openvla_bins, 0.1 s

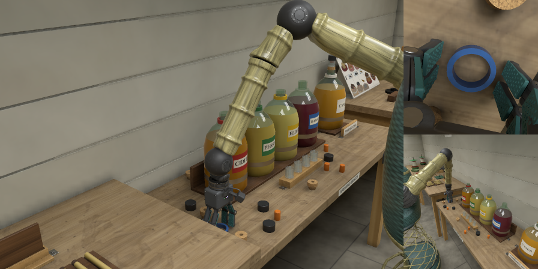R 57 297 1307, 3 93 36, -67 28 -68, 76. Base. Camera 770, -3 -93 -36

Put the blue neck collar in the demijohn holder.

128 128 128 128 128 128 110 128 128 128
